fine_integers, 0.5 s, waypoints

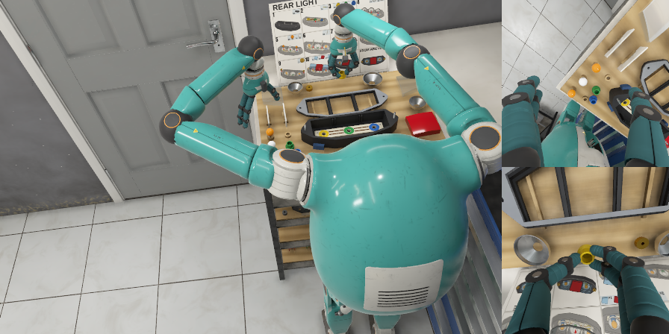R 614 -2 970, 0 0 -100, 4 100 0, 11, tips 0 -14 145, 12 15 146, -12 12 146. L 391 299 1060, -2 0 -100, 64 -77 -1, 126, tips 0 76 146, 12 -74 147, -12 -74 147. Base. Camera -637 251 2099, 61 7 -79, -5 -99 -12
61440,-202,96954,-616,-31396,74,1081,0,-1448,14459,1152,1453,14618,-1152,1233,14583,39061,29925,105974,-29438,-10665,234,12610,0,7551,14579,1151,-7440,14684,-1151,-7429,14711,0,0,0

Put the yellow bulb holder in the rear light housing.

56117,2190,98393,8247,-30277,68,0,0,-745,14159,1151,700,14318,-1151,831,14475,39065,29896,106013,-29436,-10664,221,12607,0,7540,14584,1152,-7389,14690,-1152,-7419,14718,1,-35,-4
